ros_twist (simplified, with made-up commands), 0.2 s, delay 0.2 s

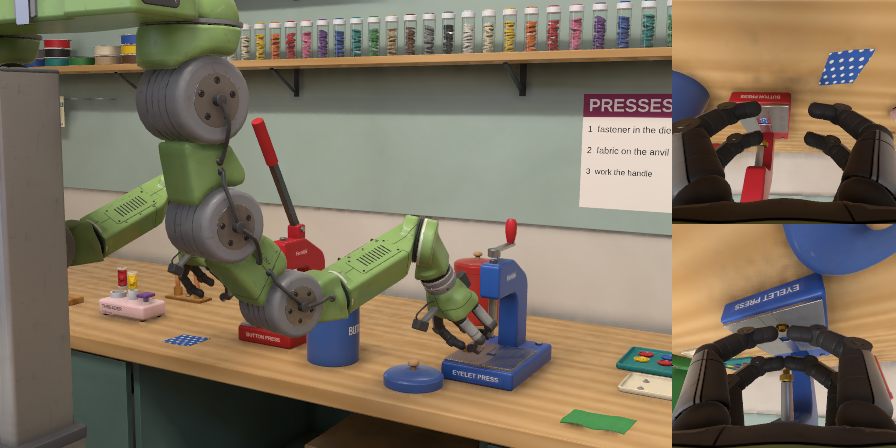R 651 -364 71, 53 -20 -82, 35 94 0, 8, tips 18 -13 131, 18 11 131, -18 7 130, -18 -7 130. L 548 155 121, 47 -1 -88, 2 100 0, 46, tips 18 31 131, 18 -31 130, -18 -31 130, -18 31 130. Camera -763 -949 511, 84 52 -14, 53 -85 0

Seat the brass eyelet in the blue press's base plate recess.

right_twist: {linear: {x: 0.060, y: -0.013, z: -0.028}, angular: {x: -0.04, y: -0.12, z: 0.00}}
right_gripper: {position: 0.000}
right_thumb: {thumb_x: 0.000, thumb_y: 0.000, thumb_z: 0.000}
right_index: {index_x: 0.000, index_y: 0.000, index_z: 0.000}
right_middle: {middle_x: 0.000, middle_y: 0.000, middle_z: 0.000}
right_ring: {ring_x: 0.000, ring_y: 0.000, ring_z: 0.000}
left_twist: {linear: {x: 0.000, y: 0.000, z: 0.000}, angular: {x: 0.00, y: 0.00, z: 0.00}}
left_gripper: {position: 0.046}
left_thumb: {thumb_x: 0.000, thumb_y: 0.000, thumb_z: 0.000}
left_index: {index_x: 0.000, index_y: 0.000, index_z: 0.000}
left_middle: {middle_x: 0.000, middle_y: 0.000, middle_z: 0.000}
left_ring: {ring_x: 0.000, ring_y: 0.000, ring_z: 0.000}
